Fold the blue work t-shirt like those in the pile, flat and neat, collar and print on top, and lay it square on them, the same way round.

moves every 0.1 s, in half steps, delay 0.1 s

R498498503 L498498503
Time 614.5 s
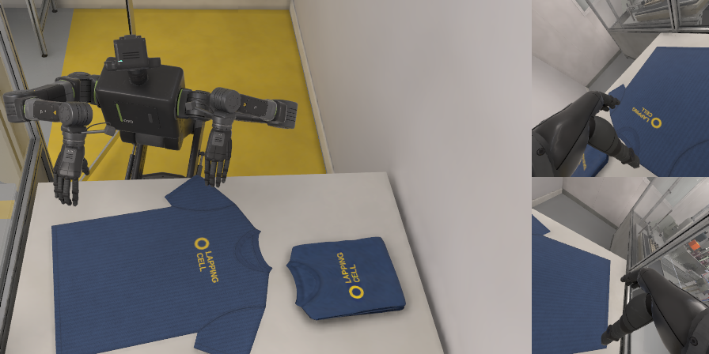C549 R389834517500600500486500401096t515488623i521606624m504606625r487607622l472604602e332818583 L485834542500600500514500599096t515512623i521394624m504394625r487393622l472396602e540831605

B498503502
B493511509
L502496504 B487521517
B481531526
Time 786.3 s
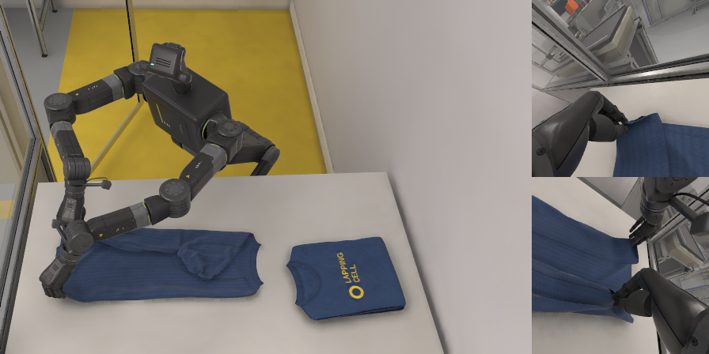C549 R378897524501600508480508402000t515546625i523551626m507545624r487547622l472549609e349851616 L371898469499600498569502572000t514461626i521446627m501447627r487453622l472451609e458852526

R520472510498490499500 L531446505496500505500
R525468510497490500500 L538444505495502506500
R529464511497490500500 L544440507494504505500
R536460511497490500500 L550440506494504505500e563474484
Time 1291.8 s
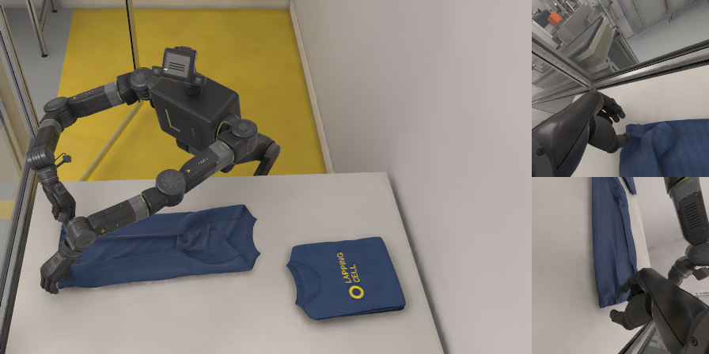C549 R359903536482591463585496448016t515525625i516568625m507544574r490540566l479539559e340877639 L368906479500600500579500562028t515475625i521431626m504432625r487431622l473429609e452857540

R500510500 L505504504e478498524
R502508501 L506504505e483500517
R502506501500502500500 L506504505e498506499
R503502500 L508498503500500500500e513506485
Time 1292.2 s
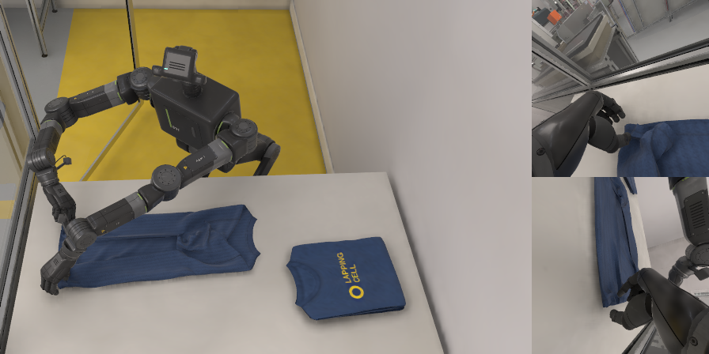C549 R358906536482591462585495448016t515525625i516568625m507544574r490540566l479539559e340878640 L368907479500600500579500562028t515475625i521431626m504432625r487431622l473429609e448856544

L508500503e512506487
Le505504494
hold
hold
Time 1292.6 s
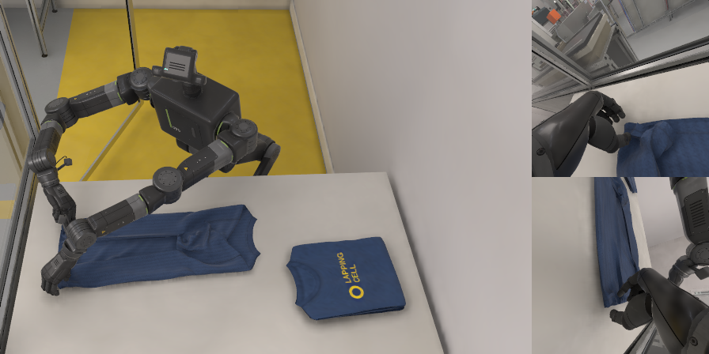C549 R358907536482591462585495447016t515525625i516568625m507544574r490540566l479539559e340878640 L368908479500600500579500562028t515475625i521431626m504432625r487431622l473429609e450857542

hold
L506496505
hold
R504502501 L508500503
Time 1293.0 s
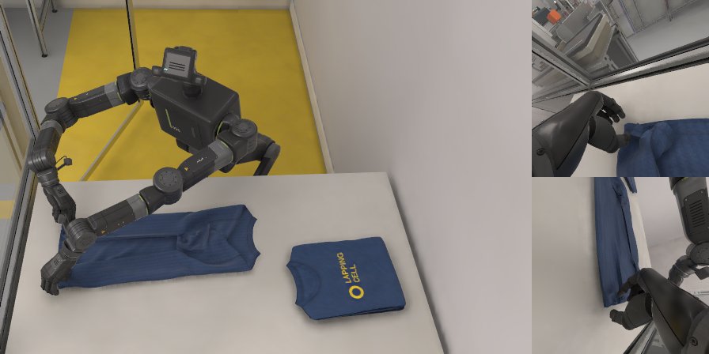C549 R358906536482591462585495447016t515525625i516568625m507544574r490540566l479539559e340878640 L368907480500600500579500562028t515475625i521431626m504432625r487431622l473429609e450857542

R504506501 L508502503
R504508501 L506504505
R504508501 L506504505
R504508501 L506504505
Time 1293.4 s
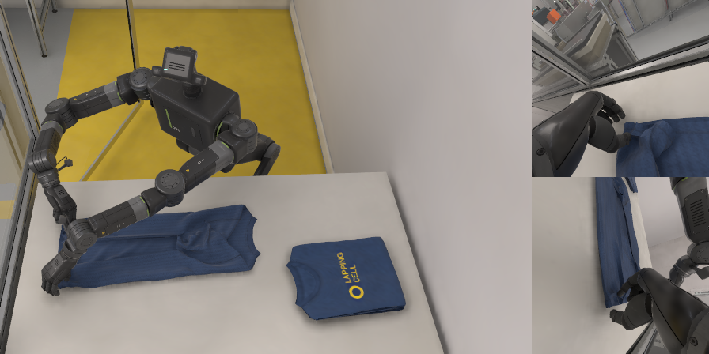C549 R359908536482591462585495447016t515525625i516568625m507544574r490540566l479539559e340879640 L369908480500600500579500562028t515475625i521431626m504432625r487431622l473429609e452858540

R503506502 L508504506
R503502502
hold
hold
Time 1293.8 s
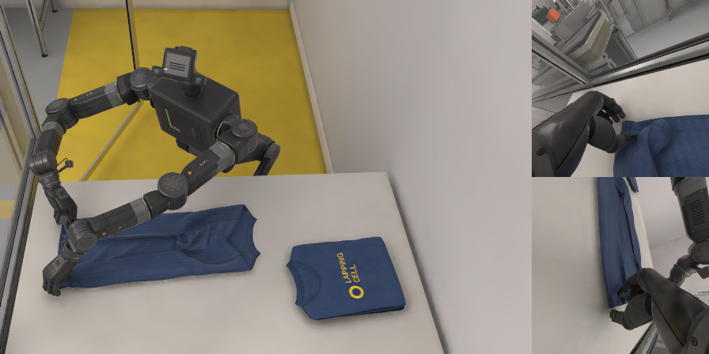C549 R359910536482591462585495447016t515525625i516568625m507544574r490540566l479539559e340880640 L369909480500600500579500562028t515475625i521431626m504432625r487431622l473429609e454859538

hold
hold
R503498500
L506496502
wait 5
R501500498 L505500504
R501502498 L505502504
R501504498 L505506504
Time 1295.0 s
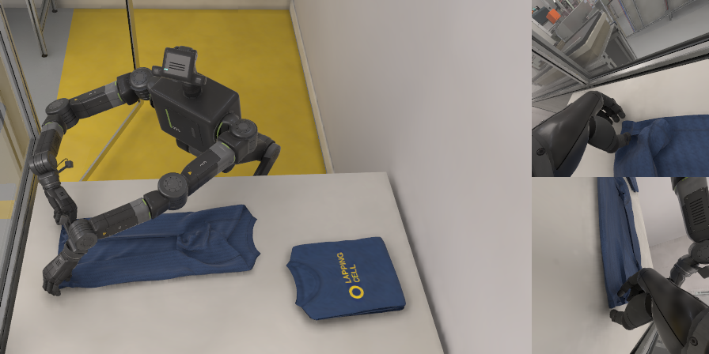C549 R359910536482591462585495447016t515525625i516568625m507544574r490540566l479539559e340880640 L369909480500600500579500562028t515475625i521431626m504432625r487431622l473429609e454859538

R501504498 L504506501
R501504498 L504504501
R501504498 L505504504
R501504498 L505506504
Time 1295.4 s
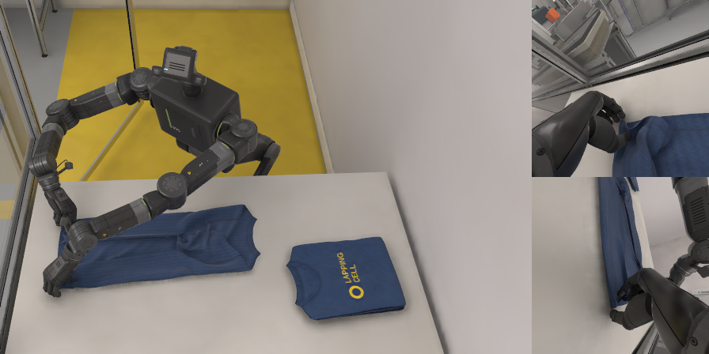C549 R358911535482591462585495447016t515525625i516568625m507544574r490540566l479539559e340880640 L369911480500600500579500562028t515475625i521431626m504432625r487431622l473429609e454859538

R502506497i499500500 L505506504
Rt501500499 L503508502
R501504498 Lt501501500
hold
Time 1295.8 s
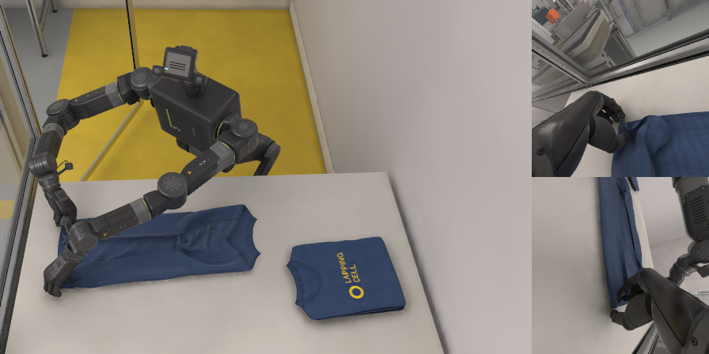C549 R358911535482591462585495447016t514525624i515568625m507544574r490540566l479539559e341881639 L369911480500600500579500562027t514474624i521431626m504432625r487431622l473429609e453860539

Rt502500500
Rt502501500i501499500 Lt501502500
Rt501506499i501494499m500499499r500500498l500500499
Rt501509498i501491498m500500497r500500497l500500497
R502504501t501508499m500500497r500500497 Lt502502501
Rt501503500i501496499m500500497r500500497l501500497
